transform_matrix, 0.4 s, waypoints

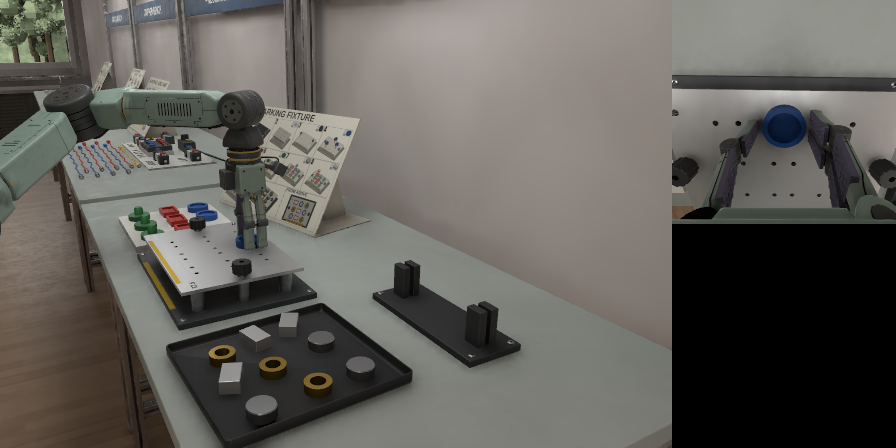R 706 -82 937, 0 0 -100, -17 -99 0, 63. Base. Camera 179 -1015 1305, 59 74 -31, 78 -63 0
matrix: 0.985 -0.170 0.001 0.706 -0.170 -0.985 -0.002 -0.082 0.002 0.002 -1.000 0.937; gripper: 0.063
base: 0.000 0.000 0.000

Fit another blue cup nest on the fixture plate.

matrix: 0.985 -0.170 0.002 0.708 -0.170 -0.985 -0.002 -0.076 0.003 0.002 -1.000 0.964
